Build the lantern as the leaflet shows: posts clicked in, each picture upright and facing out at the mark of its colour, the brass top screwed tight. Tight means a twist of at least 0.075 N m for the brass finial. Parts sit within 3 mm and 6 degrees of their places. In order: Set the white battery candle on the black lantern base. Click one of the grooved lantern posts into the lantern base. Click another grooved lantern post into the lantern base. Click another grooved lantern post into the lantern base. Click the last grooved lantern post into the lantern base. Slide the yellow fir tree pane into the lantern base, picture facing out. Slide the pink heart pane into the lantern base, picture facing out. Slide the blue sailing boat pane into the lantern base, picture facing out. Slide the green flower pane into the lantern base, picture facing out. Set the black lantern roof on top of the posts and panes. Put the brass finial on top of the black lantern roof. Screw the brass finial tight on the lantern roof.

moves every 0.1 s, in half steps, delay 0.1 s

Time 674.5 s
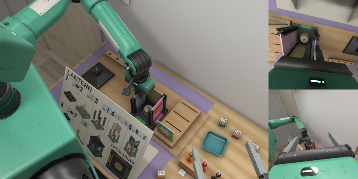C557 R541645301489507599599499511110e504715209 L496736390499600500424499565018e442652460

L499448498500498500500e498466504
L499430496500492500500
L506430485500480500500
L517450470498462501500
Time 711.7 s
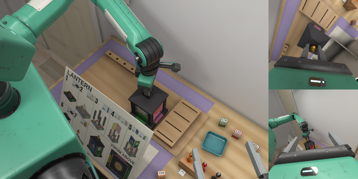C557 R541645301489507599599499511110e504715209 L505715383499600500477500403029e450641456

L497498500502386499500
L497500500500388500500
L497500500500394500500e502502499
L496498501500434500500
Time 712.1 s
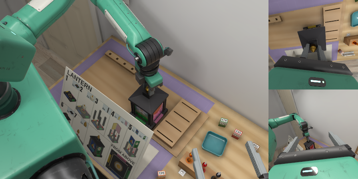C557 R541645300489507599599499511110e504715209 L505715383499600500557501418029e450642456

L497498500500476500500
hold
hold
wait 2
L496498501
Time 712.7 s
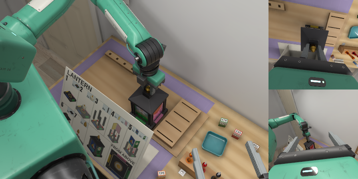C557 R541645301489507599599499511110e504715209 L505715383499600500572501431029e450641456

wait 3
L496496501
L496496501502500499495
L497496500
L497498500500500500495
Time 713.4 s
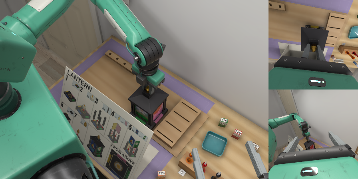C557 R541645301489507599599499511110e504715209 L504715383499600501572501431024e450641456

hold
L497498500500500500495
hold
L497498500499508498500
L497500503499546498500
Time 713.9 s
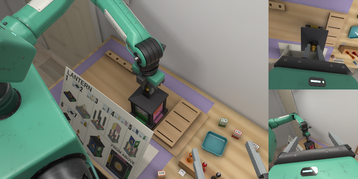C557 R541645301489507599599499511110e504715209 L504715383499600501572501431021e450641455

L497500503500588500500
L497502500500610500500e503496497
L497502500498614501500
L497502500498612501500
